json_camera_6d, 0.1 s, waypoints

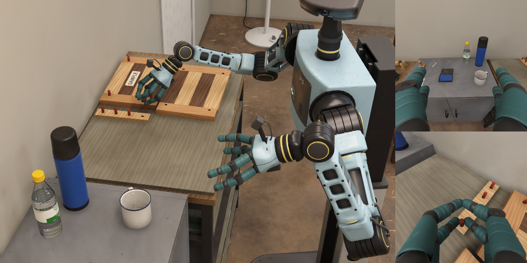R -194 -118 2005, -66 75 8, -51 -52 69, 0, tips 19 -4 131, 19 9 131, -19 12 131, -19 -10 131. L 53 67 1263, -91 21 36, 19 -56 80, 112, tips 19 66 131, 19 -66 131, -19 -66 131, -19 66 131. Base. Camera 1222, -1 -80 -60
{"right": {"position": [-0.194, -0.118, 2.005], "rotation": [-0.558, -0.414, -0.719, -0.505, -0.518, 0.690], "gripper": 0.000, "thumb": [0.019, -0.004, 0.131], "index": [0.019, 0.009, 0.131], "middle": [-0.019, 0.012, 0.131], "ring": [-0.019, -0.010, 0.131]}, "left": {"position": [0.053, 0.067, 1.263], "rotation": [-0.372, -0.800, -0.471, 0.194, -0.563, 0.803], "gripper": 0.112, "thumb": [0.019, 0.066, 0.131], "index": [0.019, -0.066, 0.131], "middle": [-0.019, -0.066, 0.131], "ring": [-0.019, 0.066, 0.131]}, "base": [0.000, 0.000, 0.000]}

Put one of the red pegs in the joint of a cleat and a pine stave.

{"right": {"position": [-0.118, -0.126, 2.005], "rotation": [-0.526, -0.375, -0.764, -0.598, -0.476, 0.645], "gripper": 0.000, "thumb": [0.019, -0.001, 0.130], "index": [0.019, 0.004, 0.129], "middle": [-0.019, 0.006, 0.129], "ring": [-0.019, -0.003, 0.129]}, "left": {"position": [0.054, 0.066, 1.263], "rotation": [-0.371, -0.800, -0.471, 0.194, -0.563, 0.804], "gripper": 0.112, "thumb": [0.019, 0.066, 0.131], "index": [0.019, -0.066, 0.131], "middle": [-0.019, -0.066, 0.131], "ring": [-0.019, 0.066, 0.131]}, "base": [0.000, 0.000, 0.000]}
